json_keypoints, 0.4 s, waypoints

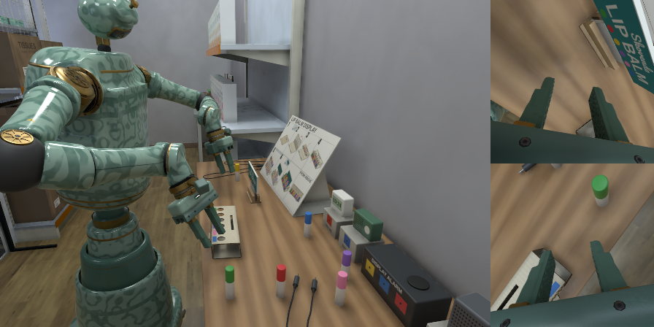R 413 -345 106, 45 -13 -88, -55 -82 -16, 42. L 421 93 108, 30 -17 -94, 71 -62 34, 42. Base. Camera 491 -956 506, 0 94 -33, 100 0 -1
{"right": {"points": [358.6, -330.4, 212.3, 429.8, -319.9, 111.3, 395.6, -371.1, 101.2]}, "left": {"points": [385.9, 113.3, 221.1, 443.4, 73.9, 118.7, 399.6, 112.0, 98.0]}, "base": [0.0, 0.0, 0.000]}

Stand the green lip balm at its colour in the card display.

{"right": {"points": [338.6, -393.1, 194.4, 428.3, -379.3, 109.9, 413.2, -439.8, 107.0]}, "left": {"points": [363.6, 163.1, 214.5, 435.8, 133.6, 118.3, 409.0, 186.7, 101.7]}}
